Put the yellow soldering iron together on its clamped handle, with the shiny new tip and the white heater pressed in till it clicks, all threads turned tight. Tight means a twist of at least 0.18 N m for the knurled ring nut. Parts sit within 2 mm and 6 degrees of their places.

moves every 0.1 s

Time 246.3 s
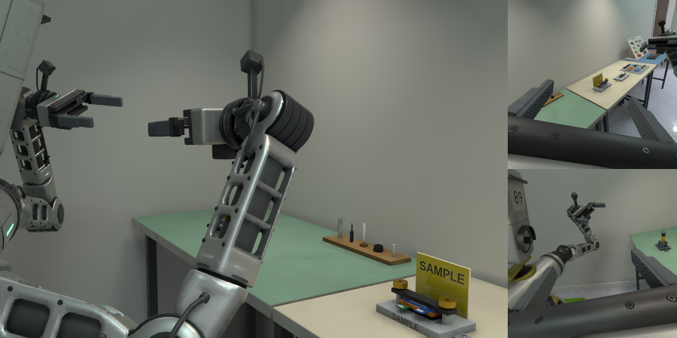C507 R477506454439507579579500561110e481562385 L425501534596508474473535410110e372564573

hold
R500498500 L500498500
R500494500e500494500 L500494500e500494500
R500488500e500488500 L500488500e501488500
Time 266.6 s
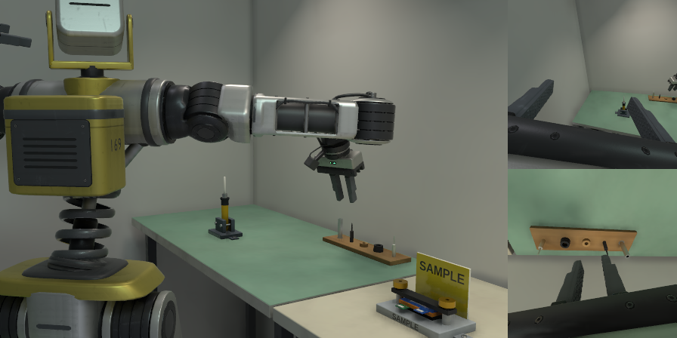C507 R563559585525593527428499569028e556505500 L363456574565508575569534437110e305520544

R545525473500512499500
R544525473500512499500
R543524474500511500500
R537521478500510500500
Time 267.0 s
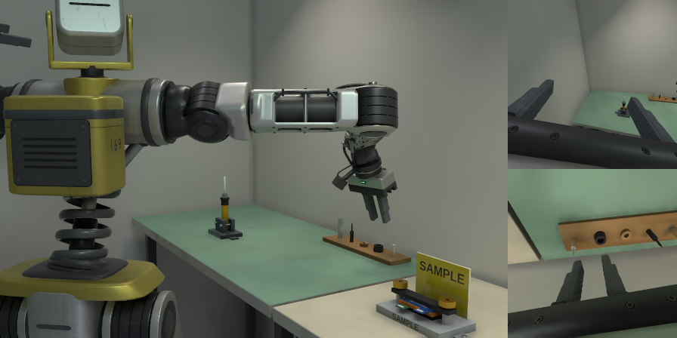C507 R582570574529593522440500580028e555500493 L363456574565508575569534437110e305520544

R528515483500508500500
R516509490
R507504496500502500500
R501501499
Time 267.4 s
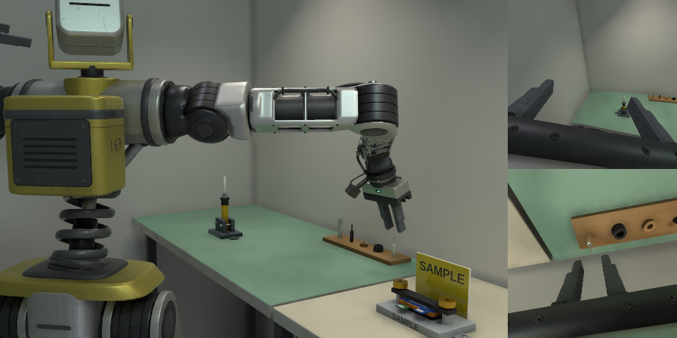C507 R588573571530593520445499584028e555499493 L363456574565508575569534437110e305520544

hold
hold
R500510500
R500521500
R499527500
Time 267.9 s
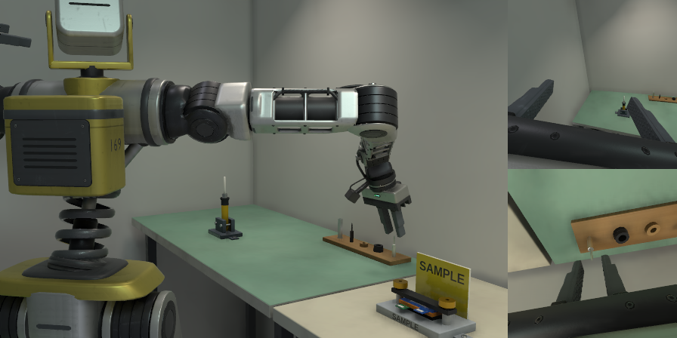C507 R588577571531593520445500584028e556501494 L363456574565508575569535437110e305520544

R499526501
R499522500
R500515500
R500507500
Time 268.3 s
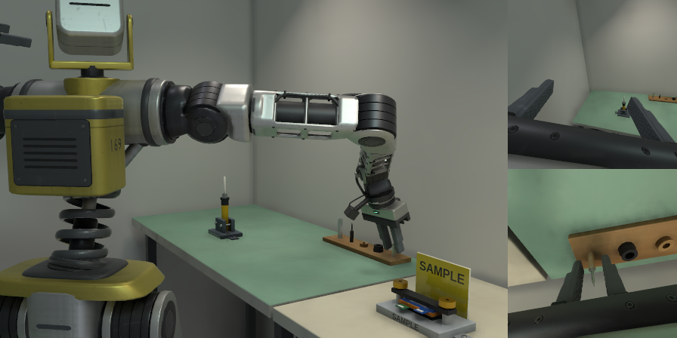C507 R588586571531593520445500584028e556504496 L363456574565508575569534437110e305520544

hold
hold
R500500500500499500472
hold
hold
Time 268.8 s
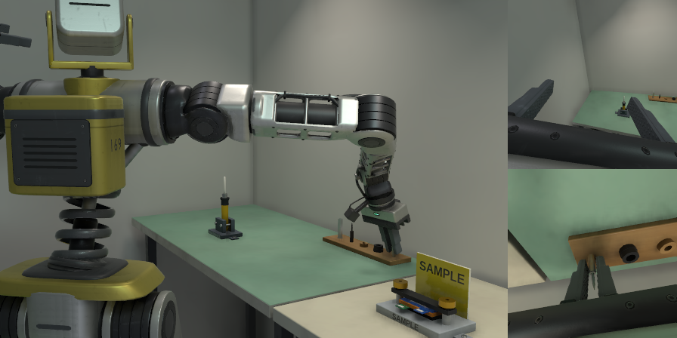C507 R588587571530593521445500583009e556505496 L363456574565508575569535437110e305520544

hold
hold
hold
R500491500
R500481500
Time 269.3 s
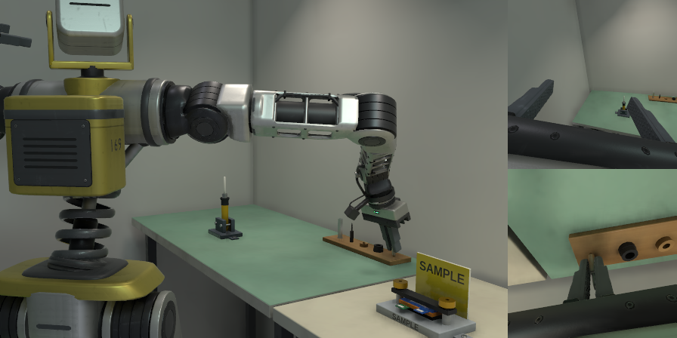C507 R588585571531593521445500583009e556504496 L363456574565508575569534437110e305520544

R498470501
R495463503
R487462509499497500500
R476467516499494500500
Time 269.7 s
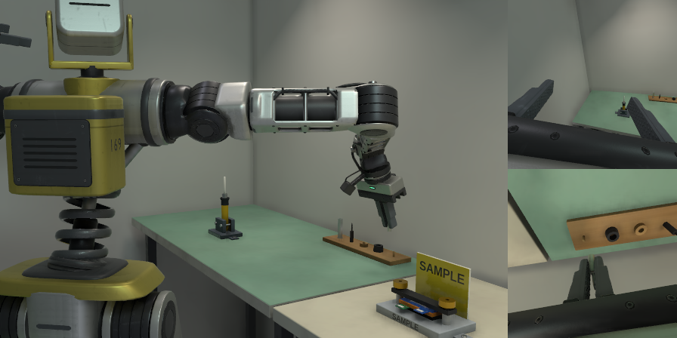C507 R583570573530593521442500582009e555500493 L363456574565508575569535437110e305520544

R466474523500491500500
R460480527500488500500
R457484529500487500500
R456485529500488500500
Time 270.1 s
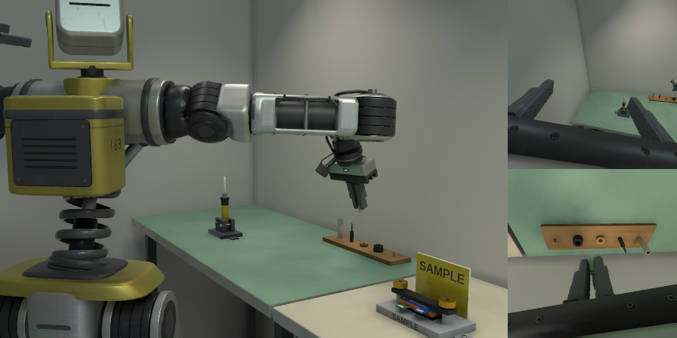C507 R566561584526593526429500571009e556503497 L363456574565508575569534437110e305520544

R455485529500488500500
R455484529500488500500
R456484529500488500500e496516532
R456484529500488501500e494514535
